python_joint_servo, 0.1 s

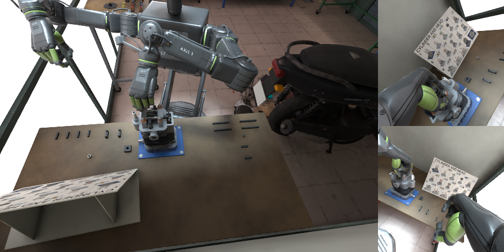R joints 116 72 -76 107 110 -84 27, 407 -269 1094, -9 24 -97, 94 35 0, 15, tips 17 26 107, 17 68 108, 7 43 74, -10 40 66, -21 39 59. L joints 101 20 -72 105 68 -101 75, 469 13 1025, 1 0 -100, -100 7 -1, 11, tips 15 -29 124, 16 -65 126, 6 -44 74, -10 -40 66, -21 -39 59. Torso joints 298. Base. Camera 822 246 1498, -54 -10 -83, -24 97 3
right.servo_j([2.028, 1.257, -1.329, 1.873, 1.916, -1.469, 0.467])
right.gripper.move(0.015)
right.move_thumb(0.017, 0.026, 0.107)
right.move_index(0.017, 0.068, 0.108)
right.move_middle(0.007, 0.043, 0.074)
right.move_ring(-0.010, 0.040, 0.066)
right.move_little(-0.021, 0.039, 0.059)
left.servo_j([1.770, 0.357, -1.253, 1.831, 1.189, -1.770, 1.306])
left.gripper.move(0.011)
left.move_thumb(0.015, -0.029, 0.124)
left.move_index(0.016, -0.065, 0.126)
left.move_middle(0.006, -0.044, 0.074)
left.move_ring(-0.010, -0.040, 0.066)
left.move_little(-0.021, -0.039, 0.059)
torso.move(0.298)
base.move(0.000, 0.000, 0.000)

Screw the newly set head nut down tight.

right.gripper.move(0.016)
right.move_thumb(0.017, 0.025, 0.107)
right.move_ring(-0.010, 0.041, 0.065)
right.move_little(-0.022, 0.039, 0.060)
left.servo_j([1.770, 0.357, -1.253, 1.831, 1.190, -1.769, 1.304])
left.gripper.move(0.003)
left.move_thumb(0.015, -0.034, 0.124)
left.move_index(0.016, -0.059, 0.126)
